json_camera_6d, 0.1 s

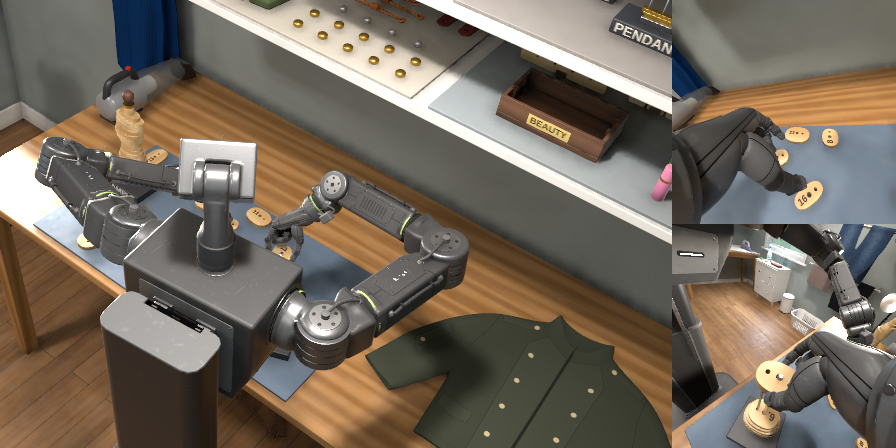R -120 66 1777, -19 92 33, -97 -23 9, 26, tips 13 13 105, 12 65 105, 6 38 52, -8 36 47, -18 35 43. L -263 -40 2051, 33 70 63, -11 69 -71, 38, tips 12 -5 104, 12 -74 105, 5 -36 62, -8 -34 56, -18 -32 50. Base. Camera 1596, 11 -71 -70
{"right": {"position": [-0.120, 0.066, 1.777], "rotation": [-0.157, 0.301, -0.940, -0.969, -0.233, 0.087], "gripper": 0.026, "thumb": [0.013, 0.013, 0.105], "index": [0.012, 0.065, 0.105], "middle": [0.006, 0.038, 0.052], "ring": [-0.008, 0.036, 0.047], "little": [-0.018, 0.035, 0.043]}, "left": {"position": [-0.263, -0.040, 2.051], "rotation": [0.936, -0.169, -0.309, -0.109, 0.695, -0.711], "gripper": 0.038, "thumb": [0.012, -0.005, 0.104], "index": [0.012, -0.074, 0.105], "middle": [0.005, -0.036, 0.062], "ring": [-0.008, -0.034, 0.056], "little": [-0.018, -0.032, 0.050]}, "base": [0.000, 0.000, 0.000]}

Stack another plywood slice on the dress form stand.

{"right": {"position": [-0.120, 0.071, 1.781], "rotation": [-0.156, 0.302, -0.940, -0.968, -0.235, 0.085], "gripper": 0.010, "thumb": [0.014, 0.024, 0.103], "index": [0.014, 0.055, 0.104], "middle": [0.006, 0.038, 0.052], "ring": [-0.009, 0.035, 0.047], "little": [-0.018, 0.035, 0.043]}, "left": {"position": [-0.263, -0.040, 2.051], "rotation": [0.936, -0.169, -0.309, -0.109, 0.695, -0.711], "gripper": 0.038, "thumb": [0.012, -0.005, 0.104], "index": [0.012, -0.074, 0.105], "middle": [0.005, -0.036, 0.062], "ring": [-0.008, -0.034, 0.055], "little": [-0.018, -0.032, 0.050]}, "base": [0.000, 0.000, 0.000]}
